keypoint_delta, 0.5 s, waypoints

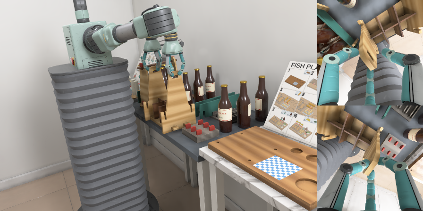R 45 249 1221, 0 100 5, 43 4 -90, 20, tips 0 -9 147, 19 13 148, -18 13 147. L -49 250 1414, 0 100 1, 43 0 -90, 58, tips 0 37 147, 32 -18 147, -32 -18 147. Base. Camera 538, -4 31 95, 99 11 0

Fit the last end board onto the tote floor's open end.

R500500501505500486493499512t500522487i491482493m509482492 L500500501485499529514500469t500475499i487507500m513507500 B499500500
